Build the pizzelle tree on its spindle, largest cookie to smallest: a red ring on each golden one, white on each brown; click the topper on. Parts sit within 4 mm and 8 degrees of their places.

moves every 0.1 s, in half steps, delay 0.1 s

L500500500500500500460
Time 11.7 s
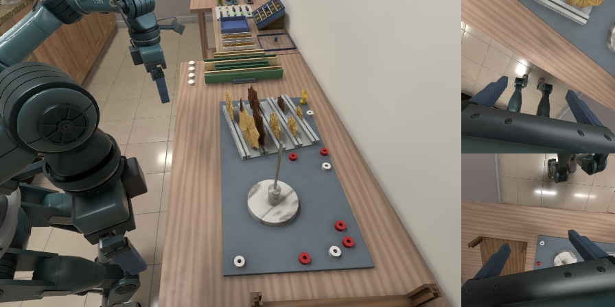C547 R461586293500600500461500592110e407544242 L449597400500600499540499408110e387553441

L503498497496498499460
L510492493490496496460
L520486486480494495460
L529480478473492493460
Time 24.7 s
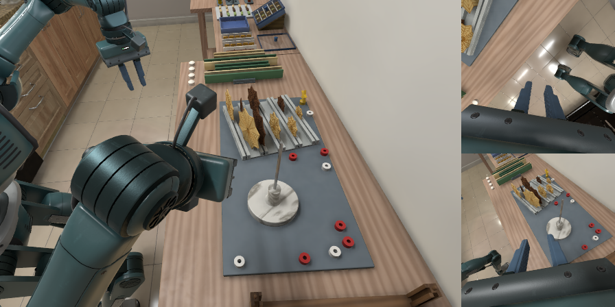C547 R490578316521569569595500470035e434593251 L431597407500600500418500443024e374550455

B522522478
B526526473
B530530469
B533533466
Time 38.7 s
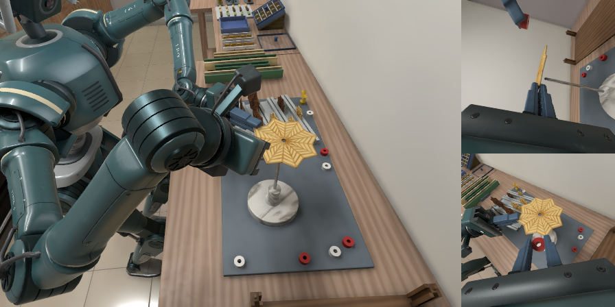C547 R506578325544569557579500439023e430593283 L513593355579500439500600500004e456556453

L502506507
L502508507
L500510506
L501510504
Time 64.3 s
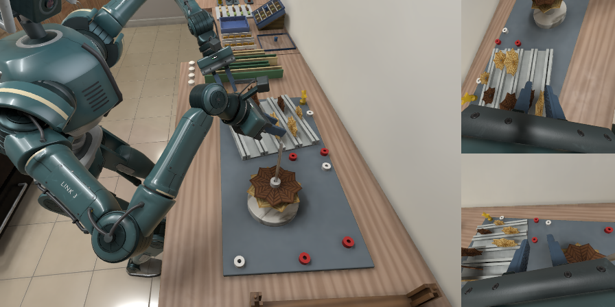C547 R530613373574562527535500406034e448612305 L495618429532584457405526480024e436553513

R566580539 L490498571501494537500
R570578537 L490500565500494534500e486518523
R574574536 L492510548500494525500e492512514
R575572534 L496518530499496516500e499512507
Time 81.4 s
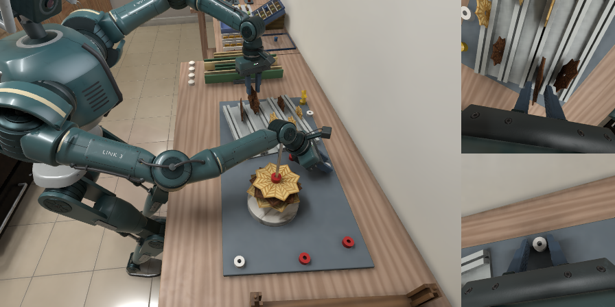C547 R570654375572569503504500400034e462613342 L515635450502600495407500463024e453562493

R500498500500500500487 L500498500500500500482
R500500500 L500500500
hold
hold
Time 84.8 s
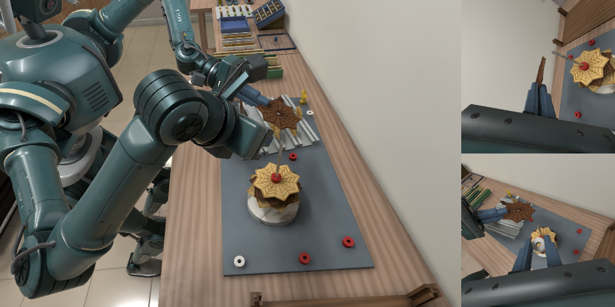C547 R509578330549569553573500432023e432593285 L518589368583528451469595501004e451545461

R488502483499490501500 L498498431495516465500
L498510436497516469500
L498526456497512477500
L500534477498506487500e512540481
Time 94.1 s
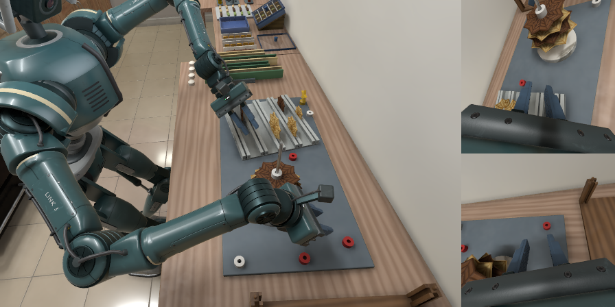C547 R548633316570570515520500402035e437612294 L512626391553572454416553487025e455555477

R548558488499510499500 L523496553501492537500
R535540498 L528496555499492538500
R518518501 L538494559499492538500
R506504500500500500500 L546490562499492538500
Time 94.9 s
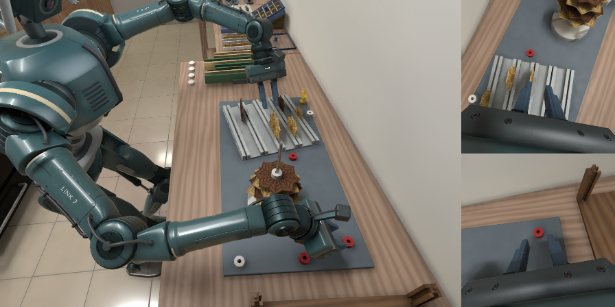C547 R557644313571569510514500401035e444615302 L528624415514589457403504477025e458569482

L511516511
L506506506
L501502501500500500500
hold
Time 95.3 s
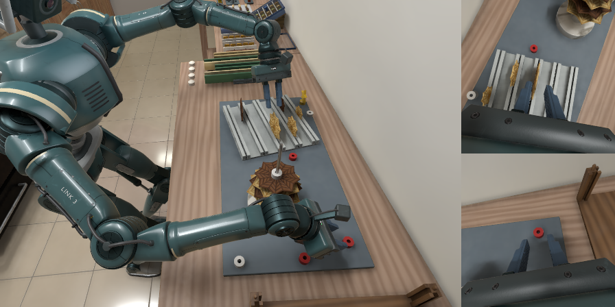C547 R557644313571569510514500401035e444615302 L530626417510590457403500476025e460572479

hold
R511510500 L501510501
R524520501 L500522503e501506501
R534532505 L501536504e500510503
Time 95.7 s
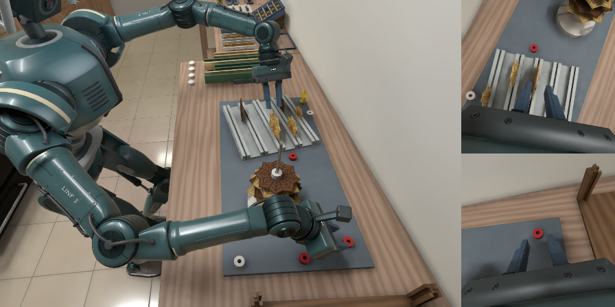C547 R559645313572569510514500401035e445615303 L530628417510590457403500476025e460573479

R538536507 L500540503
R535534507 L499538501
R527526504 L500530500
R516514501 L500516500
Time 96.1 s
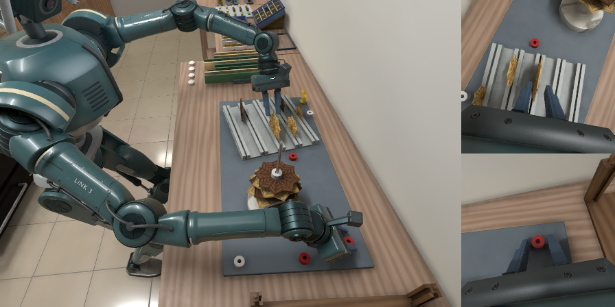C547 R566653314571569510514500401035e451614312 L530636418510590457403499476025e460576480

hold
R500500500
R499500499500500500487 L500500500500500500482
hold
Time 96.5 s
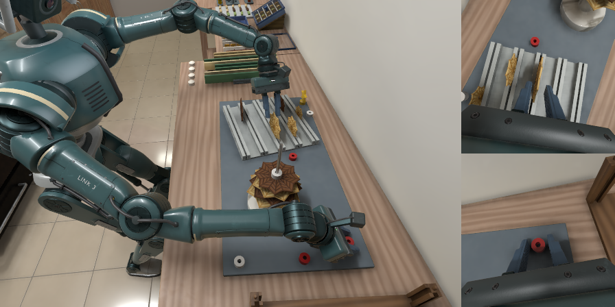C547 R567654315571569510514500401035e453613315 L530637417510590457403500476024e460577480

R500500500
hold
R500500500500500500496
hold
hold
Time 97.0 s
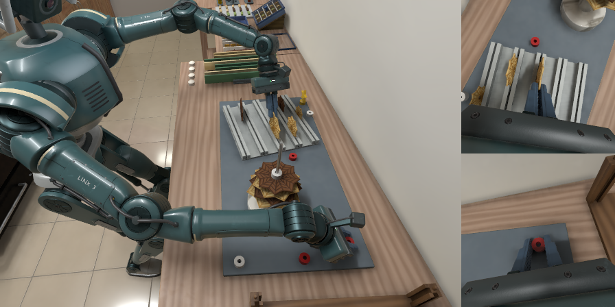C547 R567654315571569510514500401024e453614314 L530637417510590457403500476004e460577480

hold
R489488497 L500480500
R473472496 L499462499501500499500
R456448502500498500500 L493448493501502487500
R446430509500494500500 L487448487502504475500e483448531
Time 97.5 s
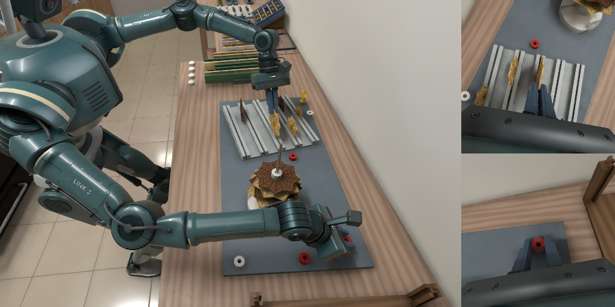C547 R564650314571569510514500401024e451614310 L530632417511590458403501476004e460575480

R445414519500490500500 L483454483504504467500
R451408528501488501500 L481464479504504465500
R457404536501486501500 L480472478504506462500
R460402539500484500500 L480474480504506462500
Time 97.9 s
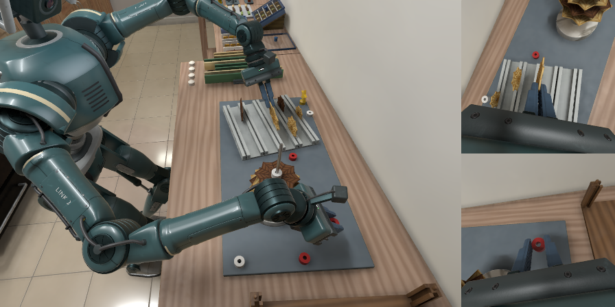C547 R552629320570569516522500403024e442611298 L526623413535585460406529480004e455562488

R461402540500482500500 L480472480504506462500
R460402542500482500500 L480470480504504462500e473438496
R458406543500482500500 L479472482505506463500e474442492
R455410546500482500500 L476472482504506465500e482466502
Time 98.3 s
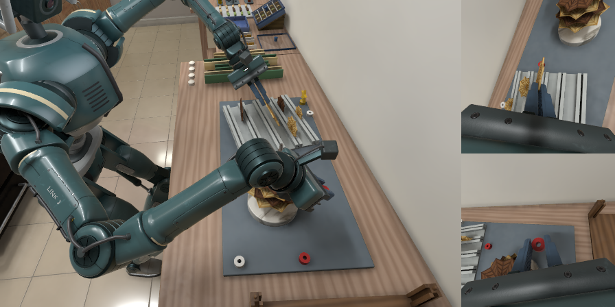C547 R544612327568569523533499406024e442606295 L522617409553575460416552484004e451553488

R454412550500480500500 L477472483504506465500e489488511
R448416556501478501500 L479470485504504462500
R443424562501476501500 L479466485505504460500
R440432564500474500500 L480466486504506462500
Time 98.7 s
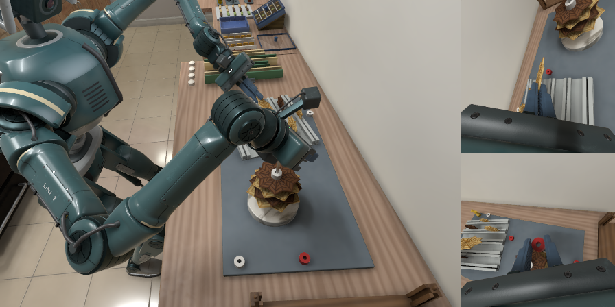C547 R534593338564569534546500411024e443600295 L517611406570559460432573489004e448549490

R436442569500472500500 L481466488504506462500
R430448572500472500500 L479466488504506462500
R429458573500472500500 L479466488502504460500
R432468570500472500500 L477464489502504460500e507514501
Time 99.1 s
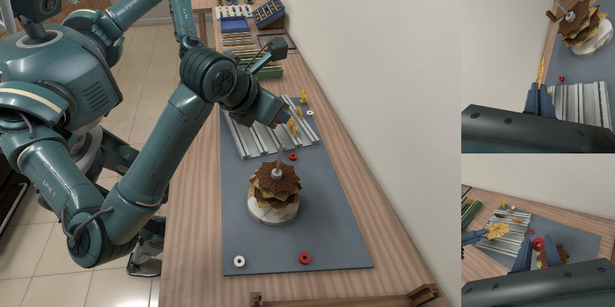C547 R520581353557569545563499422024e445596296 L513604403582539458454589494004e449553493

R446480556499478501500 L476466488505506460500e506510497
R462488539501484501500 L476464488505506460500e506508494
R480496520501492501500 L477468489504504462500
L477470489504504465500
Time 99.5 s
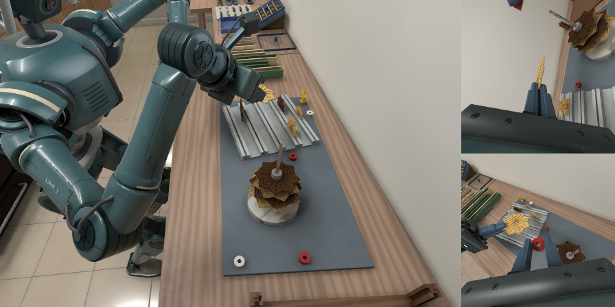C547 R510577364549569553573500432024e447594298 L508596401588516456481598497004e450556493

R500500500 L481476490504504473500
L486482495501502482500
L491490497501502490500
hold
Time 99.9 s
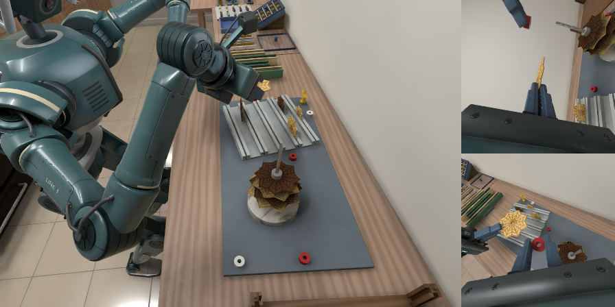C547 R510577364549569553574500432024e448594298 L504592399589501454499600499004e452558492

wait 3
B500499499
B501495489
B502487473
B502478457
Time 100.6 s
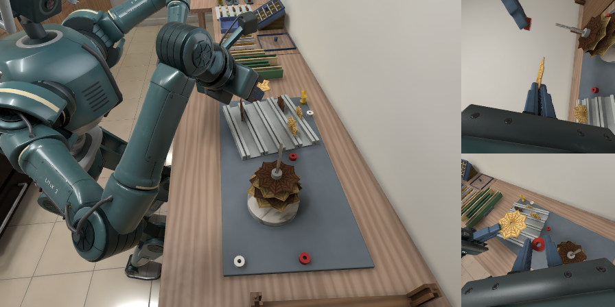C547 R510577363549569552573500431024e447594297 L504591398588500453499600500004e453558490

L500500494500500500500 B502474449
L500500497 B502475450
B502481461
B501491481
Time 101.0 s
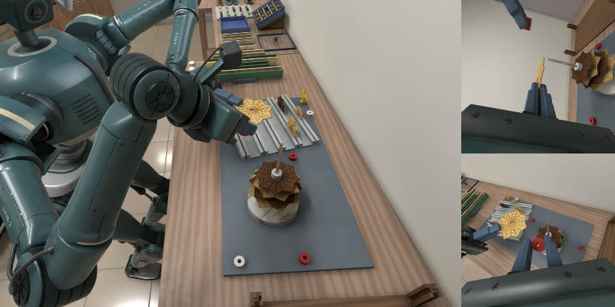C547 R503577334556569546563500422024e432594278 L503591370581501441499600500004e464558469

hold
hold
hold
hold
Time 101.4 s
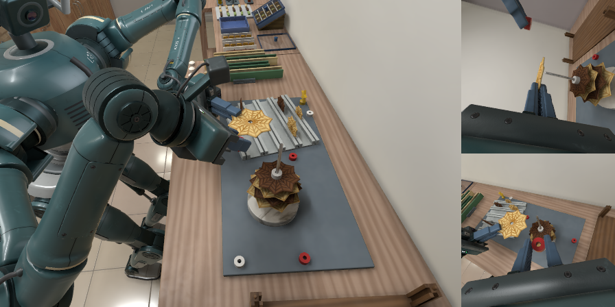C547 R501577328557569543560500420024e428594274 L502591364579500439499600500004e467558464

hold
hold
hold
L510496490
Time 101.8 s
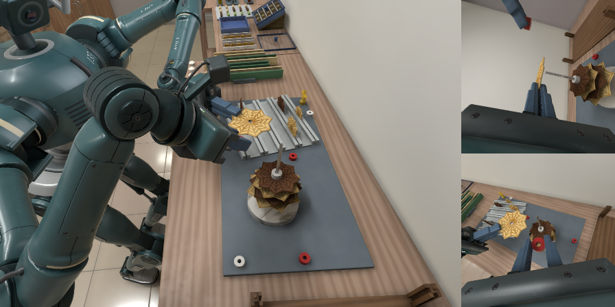C547 R501577328557569543560500420024e428594274 L502591364579500439499600500004e467558464

L522492480
L538486464
L547482451
L554482444e505496452
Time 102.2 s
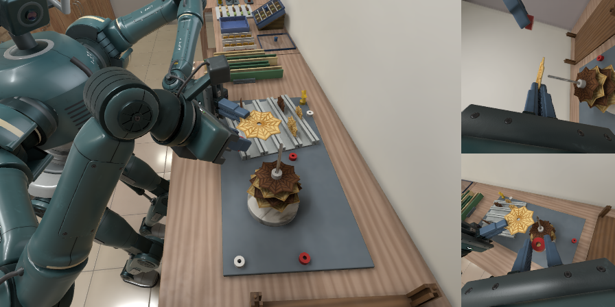C547 R501577328558569543560500420024e428594274 L509589357579500439499600500004e468558459

L550488446e505500449
L535504464e507510465
L517520483e508518480
L506518497e506514491
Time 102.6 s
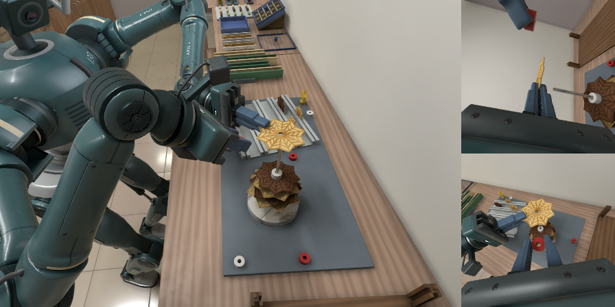C547 R501577328558569543560500420024e428594274 L517588349579500439499600500004e469559452

Le503506497
hold
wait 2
L500502500
L501504501
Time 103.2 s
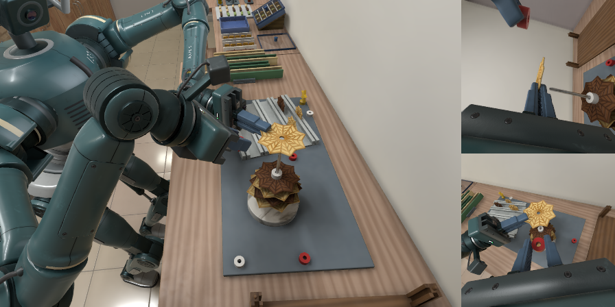C547 R501577328558569543560500420024e428594274 L517590349579500439499600500004e469560451

L501508504
L503510506
L502510507
L502510507
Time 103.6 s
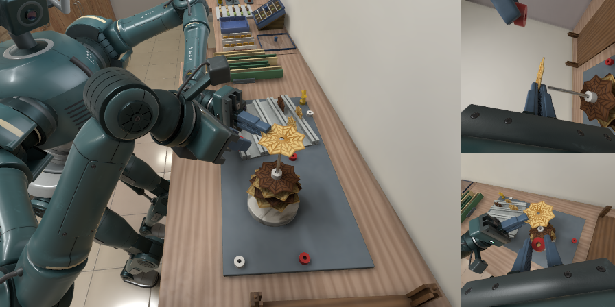C547 R501577328558569543560500420024e428594274 L517592349579500439500600500004e470561452

L503508506
L503508506
L503510506
L502510507
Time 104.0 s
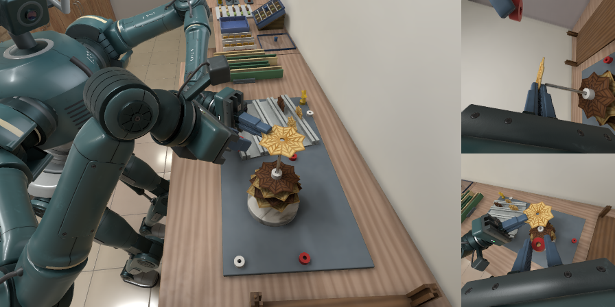C547 R501577328558569543560500420024e428594274 L518593351579500439499600500004e470563453

L503510506
L501510504
L500512503
L500512503
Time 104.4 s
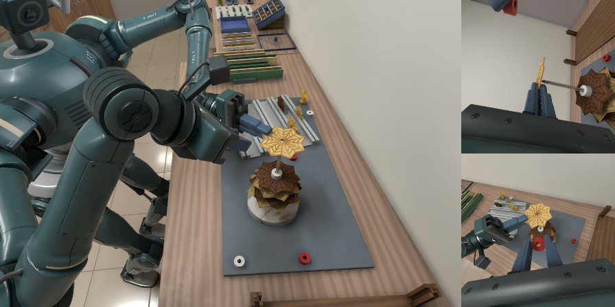C547 R501577328558569543560500420024e428594274 L518596352579500439499600500004e471564454

L501512501e500500497
L500510500
L499508499
L500506500
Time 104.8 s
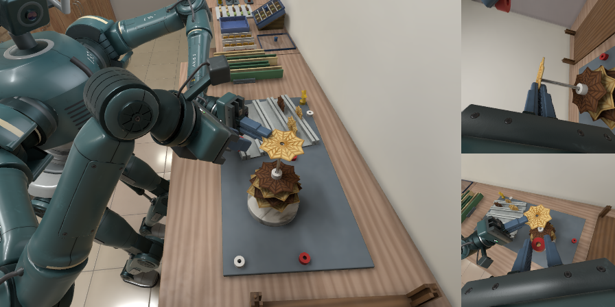C547 R501577328558569543560500420024e428594274 L518598352579500439500600500004e471565454

hold
hold
hold
L500516500
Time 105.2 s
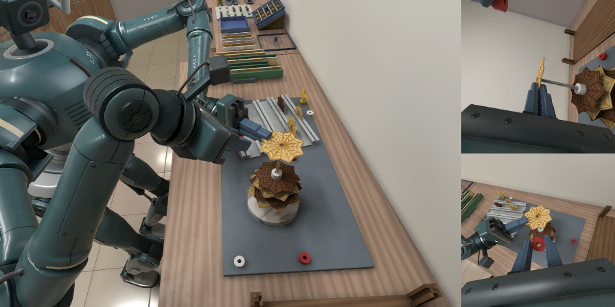C547 R501577328558569543560500420024e428594274 L518599352579500439499600500004e471566453

L500534500
L500556500
L501570499e510548487
L500576500e508546483
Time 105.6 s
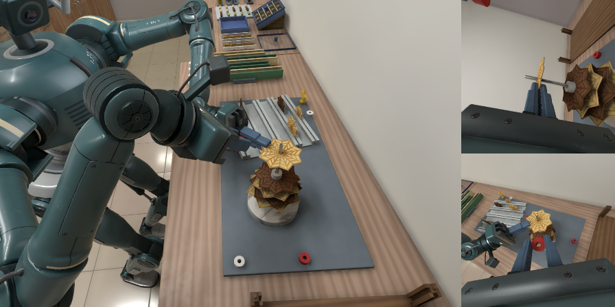C547 R501577328558569543560500420024e428594274 L518607352579500439499600500004e472570453

L500566500
L500548500
L500532500
L501516501
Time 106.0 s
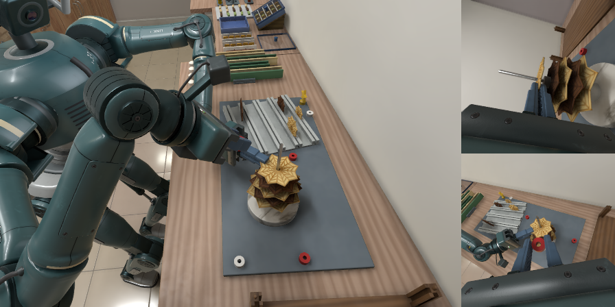C547 R501577328557569543560500420024e428594274 L518620352579500438500600500004e474579450

hold
L500500500
hold
R501502501 L500500500500500500506
R510506510
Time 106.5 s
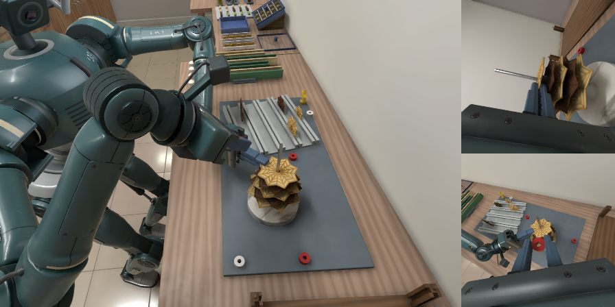C547 R501577328558569543560500420024e428594274 L518621352579500438500600500004e474581450

R522514521 L499500501
R539524535 L487500510
R553532543 L475500520
R563534544 L469500526
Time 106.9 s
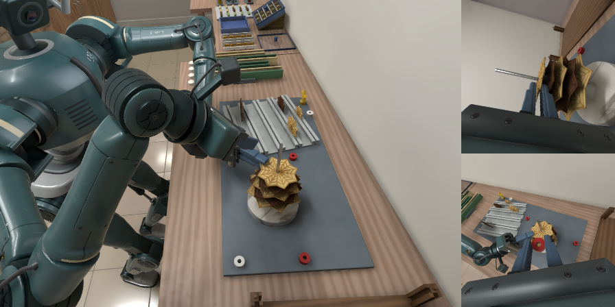C547 R506580332557569543560500420024e431595277 L517621353579500438500600500009e474581451

R563534539 L471500524e499494518
R544532526 L480500514e499494507
R523530514
R507520504
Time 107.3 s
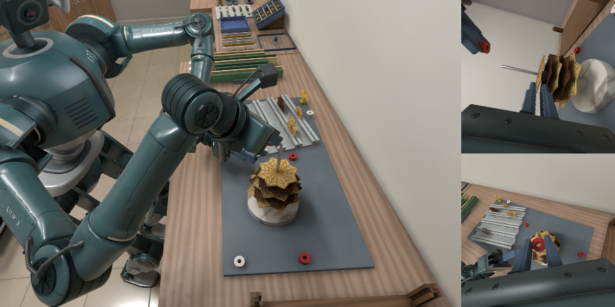C547 R518587340557570544560500420024e438596284 L512621358579500438500600500009e473580454

hold
hold
hold
hold
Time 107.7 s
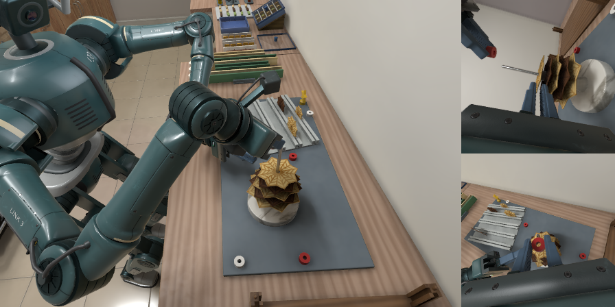C547 R519590340558569543560500420024e438598284 L512621357579500438500600500009e473580454

R503502503
R506504506
R509504508
R510504507
R510502507
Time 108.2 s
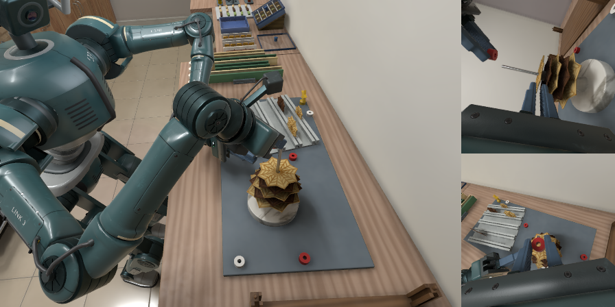C547 R520591342557569543560500420024e439598285 L512621357579500438500600500009e473580454

R507504507
R507504507
R507504507
R510504507
